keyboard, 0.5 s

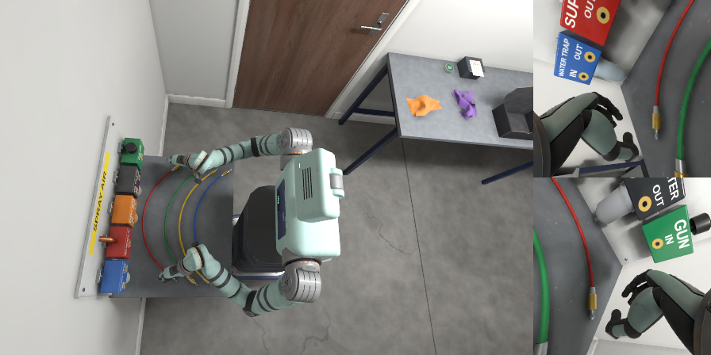R -127 1318 518, -2 94 34, -99 -7 13, 15, tips 14 20 90, 14 58 91, 5 37 62. L -111 1317 36, 1 94 -34, 98 6 20, 15, tips 14 -19 90, 14 -57 91, 5 -36 62. Base. Camera 1391, 18 93 33, 98 -19 0

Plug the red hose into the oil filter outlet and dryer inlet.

R> a9 f28 k9 e15 j1 L> a9 f29 w8 i9 q16 j2 x1 thumb 0 0 2 index -1 -3 1 middle 0 -1 0
